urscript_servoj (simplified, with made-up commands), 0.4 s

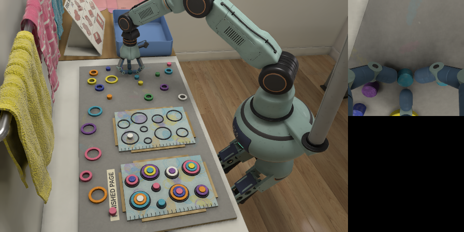R joints 44 46 74 9 53 -133, 416 -426 21, 1 0 -100, 10 99 0, 26, tips 0 -21 132, 18 10 132, -18 11 132. Torso joints 212. Base. Camera 638 716 839, -28 -68 -68, -95 30 9
servoj([0.7687, 0.7960, 1.2939, 0.1607, 0.9232, -2.3278])
rq_move(208)
set_thumb([0.000, -0.021, 0.132])
set_index([0.018, 0.010, 0.132])
set_middle([-0.018, 0.011, 0.132])
set_torso([0.212])
set_base([0.000, 0.000, 0.0000])

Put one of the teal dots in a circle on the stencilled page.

servoj([0.7677, 0.8049, 1.2953, 0.1620, 0.9119, -2.3288])
set_middle([-0.017, 0.010, 0.132])
